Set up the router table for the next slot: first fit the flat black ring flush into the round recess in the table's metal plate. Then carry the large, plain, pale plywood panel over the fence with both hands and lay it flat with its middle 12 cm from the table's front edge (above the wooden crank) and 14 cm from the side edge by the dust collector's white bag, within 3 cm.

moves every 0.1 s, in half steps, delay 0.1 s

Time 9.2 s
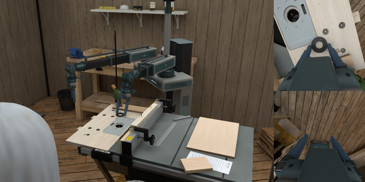C521 R379703730501600500461500592080e397640746 L472699660481595474419500559056e499640697

hold
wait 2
L502494501495500504500
L501488498488500509500
L503480490483500512500
L504476475483498512500
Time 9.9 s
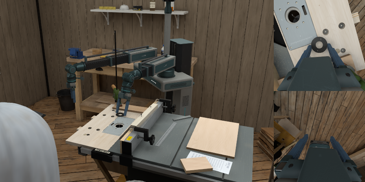C521 R379703729501600500461500592080e397640746 L472699660478593470419500559056e501640699

L503484447488494509500
L501492418495492504500
L502496404498490499500
L503498407500490500500
L502496414500490500500
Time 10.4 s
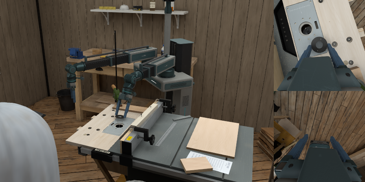C521 R379703730501600500461500592080e397640746 L473696643475589462416500555056e502640689

L502496424500492500500
L504496445500494500500
L504496465501496498500
L501500486502498497500
L500504497506500495500
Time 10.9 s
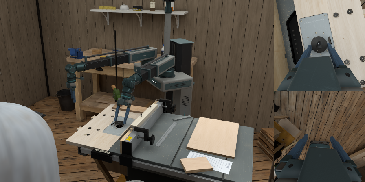C521 R379703730501600500461500592080e397640746 L473696625478589461413500549056e499640672

L500504503508500496500
hold
L500498503503500500500
L500496503501500498500
L502496501
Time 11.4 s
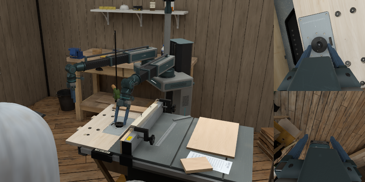C521 R379703730501600500461500592080e397640746 L473698624480592466413500549056e497640668

hold
hold
L500496503
L502498501503500500500
L502500501505500496500
L502502501505500496500
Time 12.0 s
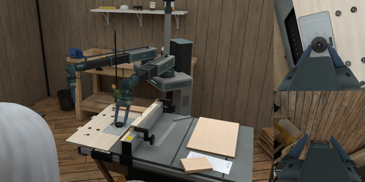C521 R379703730501600500461500592080e397640746 L473699624482593467413500549056e497640667

L500500503505500496500
L500500503504500498510
hold
hold
hold
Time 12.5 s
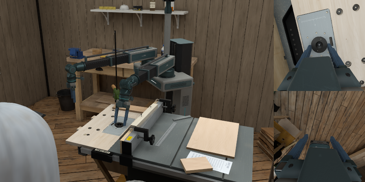C521 R379703730501600500461500592080e397640746 L473699624483594470413500549063e496640665

hold
hold
L500494500499500502494
L498490493494500505500
L494486488488500506500
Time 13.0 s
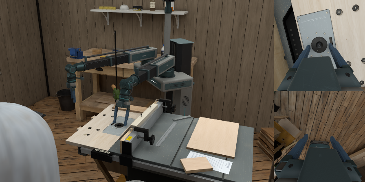C521 R379703730501600500461500592080e397640746 L473699623482593468413500549062e496640665

L496488492492500504494
L498492499496500502500
L500494500499500502494
hold
L500496503500500500494
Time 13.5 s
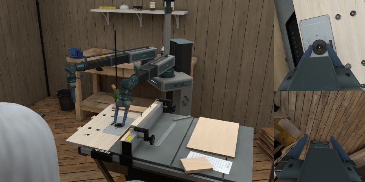C521 R379703730501600500461500592080e397640746 L472698622480591465413500549050e497640666

hold
L500496503500500500494
hold
L502496501500500500496
hold
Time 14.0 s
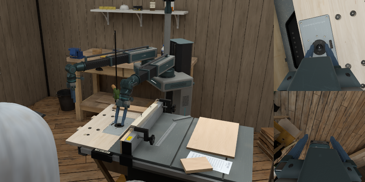C521 R379703730501600500461500592080e397640746 L472698622480592465413500549034e497640666

hold
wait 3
L502500501505500496500
L502506501509500494500
L499506502510500493500
L500504503509500494500
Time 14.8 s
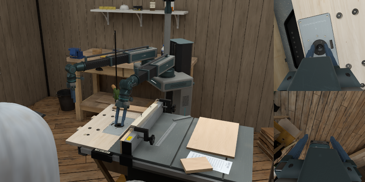C521 R379703730501600500461500592080e397640746 L472699622483593469413500549034e495640664

L500500503507500498500
hold
hold
R502494501 L503496502
R502484501e500488500 L503486502e498488499
R502470501e500474500 L502470501e498474499
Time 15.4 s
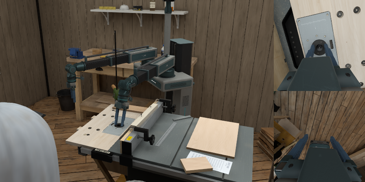C521 R379703730501600500461500592080e397640746 L472700622485595473413500549034e494640661

R500456503e500462500 L500456503500500500500e500462500
R500446503e500456500 L500444503e500456503
R500436503e500454500 L500436503e504454508
R500436503e500456500 L500436503e502456507
R500440503e500456500 L500440503e500456503
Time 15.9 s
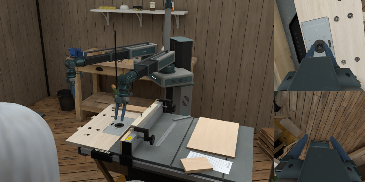C521 R379693730501600500461500592080e397630746 L472690622484595472413500549034e494630662

R502438501e500456500 L502442501e500456500
R502438501e500456500 L502440501e500456500
R502438501e500456500 L502440504e500456503
R500438503e500456500 L502440504e500456503
R500440503e500456500 L500442503e500456500
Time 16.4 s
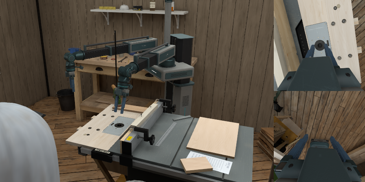C521 R379679729501600500461500592080e397615746 L472676622484595472413500549034e494615662

R500440503e500456500 L502442501e498456499
R502446504e500456500 L500448503e498456496
R502460504e500464500 L500460503e496464495
R500478503e500482500 Le497482498
hold
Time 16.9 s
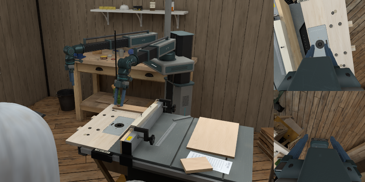C521 R379668730500600500461500592080e397605746 L472665622485595473413500549034e494605661

hold
hold
hold
R525496504499496502500 L516494485499494502500
R549496505499490502495 L533494462499486504494
R581496506499484502500 L552492441501478508500
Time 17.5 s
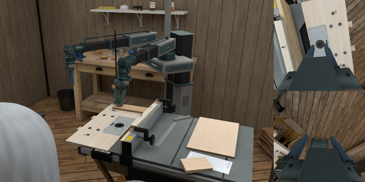C521 R380668730500600500460500592080e399605746 L473665620485595473412500547034e494605660

R600496507499480502492 L565492427500474510500
R611496509499478502500 L572492421499472512494
R612496507499478502497 L575492424499470512500
R611496506499480502500 L576492429499470512494
R611496506499480502497 L578492433500472510500
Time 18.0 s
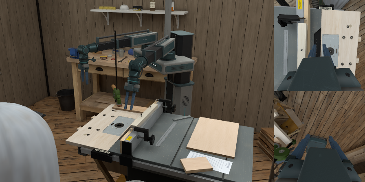C521 R406668731498600499444500583069e424605750 L489664601483594469404491525022e509605645

R609496505499480502500 L579492439500474510494
R610496503497480500496 L580492440500474510500
R612498501498482499500 L581492443499474512497
R611498499498482499497 L581490446499476512500
R609496495497480500500 L583490450500476510497
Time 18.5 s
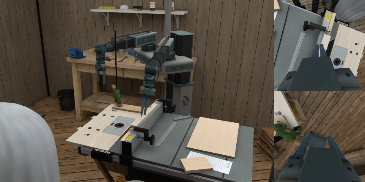C521 R439668731498600497429500570059e457605754 L513663582481592465402479498005e531605628

R612496491497480500461 L583490453500476510500
R611496486497482500500 L584492455500476510500
R608498479496482499500 L584492458500476510500
R608498469493482500500 L584492461500478510500
R604496461493482500500 L584490465500478510500
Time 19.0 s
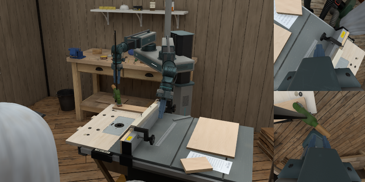C521 R465668727497600494419501558020e477605754 L533662570481590461407471479000e546605620

R597496451491484498500 L581490469500478510500
R591496439490486497500 L583492470500478510500
R587494431488488496500 L583492473500480510500
R584492425486490495500 L582490474500480510500
R581492423486492495500 L581490479500480510500
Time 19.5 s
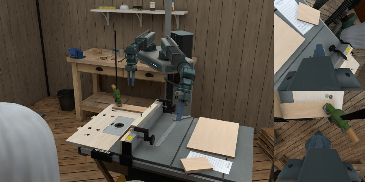C521 R493667710500599485411507545020e500605743 L558661560480588458417462459000e570605612

R580492420488494493500 L580490480500480510500
R576490419487494490500 L580492483500482510500
R575490417487496490500 L581492486500482510500
R574488415488498489500 L580490487500482510500
R574488415490500487500 L577490488500482510500
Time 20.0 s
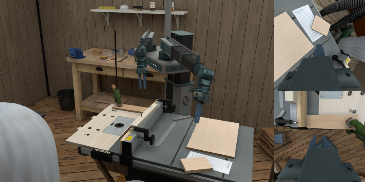C521 R512666690506597475410516539020e511605731 L577660555479587455428455447000e586605609

R574488415491500486500 L577490491500482510500
R574486415492502484500 L576492492501484508500
R572486414492502484500 L575492494501484508500
R572484414493504482500 L574490495500484510500
R571484416494504481500 L571490499500484510500
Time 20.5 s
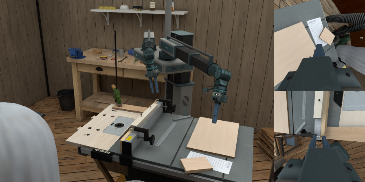C521 R534663664520592467414532539020e523605708 L600659552479585452443449435000e608605607

R573482417496504479500 L570490500501484508500
R573482417497504478500 L570490500501486508500
R573480417500506477500 L569490502501486508500
R573480417501506476500 L568490503501486508500
R571478419502506477500 L566490505500486507500
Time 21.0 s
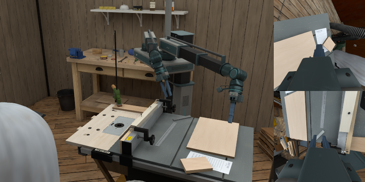C521 R552660643534587465422547542020e529605690 L617658551478584450456446428000e621605607

R564478425504504478500 L559490505500488507500
R557480438506504479500 L551490506500490507500
R542482454505504484500 L536492505501492506500
R527486470503502490500 L524492505500494503500
R512490487
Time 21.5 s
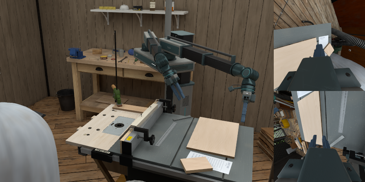C521 R568656624548581466434559547020e536605671 L632658552478582448468443424000e635605608

hold
hold
hold
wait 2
R499498502 L500496503
R499506502e501512496 L500504503e502512497
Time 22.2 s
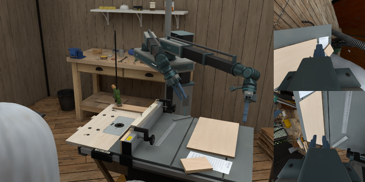C521 R570656622550580467436560547020e536605668 L633657552478582448469443424000e636605608

R499518502e500524497 L500518503e502524497
R500532503e501536496 L499530502e501536496
R499542502e504542495 L499540502e500542493
R499550502e506544492 L499550502e498544489
R499552502e506544492 L499552502e500544487
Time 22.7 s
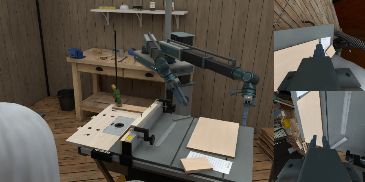C521 R570663622550580467435560548020e536612668 L633665552478583448469444424000e636612608

R500548503e505544494 L499548502e500544493
R500548503498500496500e504544495 L500546503e502544494
R499546502e501544496 L500544503e502544497
R499548502e501544496 L502546501e502544494
R499548502e502544497 L500548500e502544494
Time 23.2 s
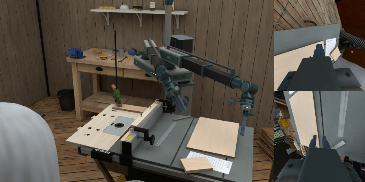C521 R570676622549581468435559548020e537625668 L633678552479583449468445423000e635625608

R499546502e502544497 L499544502e501544496
R499548502e502544497 L499546502e501544496
R499548502e502544497 L500546503e502544497
R500546503e502544497 L500546503e501544496
R500542503e501544498 L499542502e501544498
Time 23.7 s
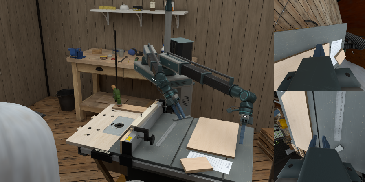C521 R569689622549581468435558548020e537637668 L633690552479583449468445423000e635637607

R499534502e496544502 L499532502e503544502
R499520502e497530500 L500518503e503530502
R499504502
L499492502
hold
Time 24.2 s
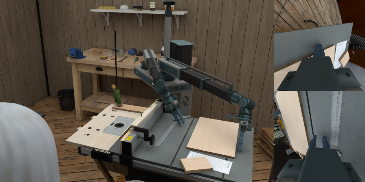C521 R570697622550580467436560548020e536646668 L634698552478582448469443424000e636646608

hold
L498494503
L489494512
L481494518
L478494519500502500500
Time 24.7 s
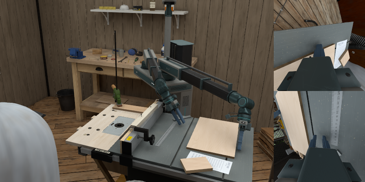C521 R569696622550580467436560548020e536646668 L631698554478582448469443424000e634646610

L480494513500504500500
L474494511500506500500
L470494513500506500500
L465494516500508500500
L462492517499510502500
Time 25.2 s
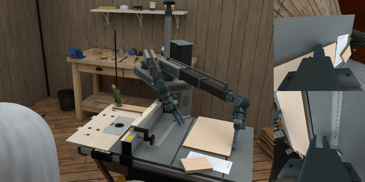C521 R570696622550580467436560548020e536646668 L626698557477583449466444425000e630646612

L458492519499510502500
L457494518500510500500
L457494518500512500500
L460494517500512500500
L465494516500510500500
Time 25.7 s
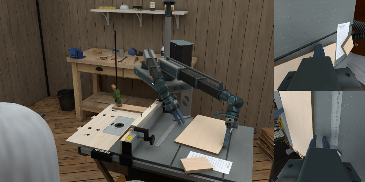C521 R570696622550580467436560548020e536646668 L614698561471582451458443429000e622646616

L469494514500508500500
L473494512500508500500
L480494510
L488494506
L495494504500502503500
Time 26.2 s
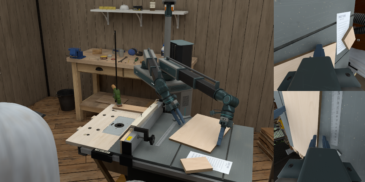C521 R569696622550580467436560548020e536646668 L608698564469583453454444432000e618646617

hold
L502494501
L505494504
R503496500 L516494515498502499500
R504496498 L531494528498504499500
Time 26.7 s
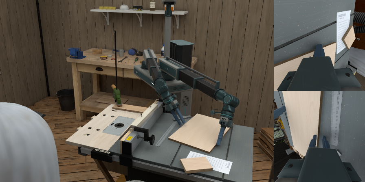C521 R570696622550580467436560548020e536646668 L609698565468582454453443432000e620646618

R505496496 L539494542
R502496497 L541494551500502500500
R502496497497502500500 L539494557
R501496498 L536494555
R503496500500500500500 L529494547
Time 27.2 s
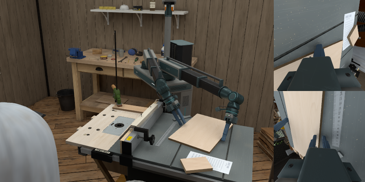C521 R571697621549580466436560548020e538646668 L620698578467582454452443433000e629646630

L521494538
R503496500 L505494524
R504494498 L491494516
R505496496 L484494511
R508496496 L483494512
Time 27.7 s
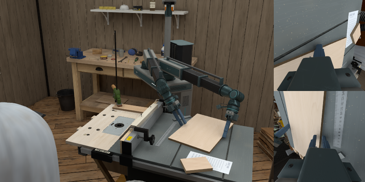C521 R571697620550580466436560548020e538646667 L622698584467582454452443433000e630646635

R508494496 L483494512
R512494494 L482494514
hold
hold
hold
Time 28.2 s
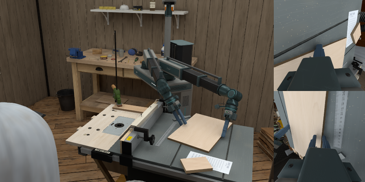C521 R572697620549581467435559548021e539646666 L621698585469582453452443433000e628646637

R515490494 L483492510
R515480494e512488494 L483482510e496488499
R513464492e510474493 L483468510e496474499
R515446494e508462496 L483452510e498462499
R515434496e507454498 L483440512e499454502
R516426495e502454501 L484430511e504454505
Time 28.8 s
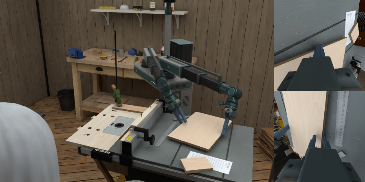C521 R571692619548581467435558548023e539641665 L620693585469583453452444433000e628641637

R515432494e507456498 L483436510e502456501
R515434494e508456496 L483440510e498456499
R516434495e508456496 L483440510e500456497
R516434495e508456496 L484440511e501456498
R516436495e509456494 L484442511e500456497
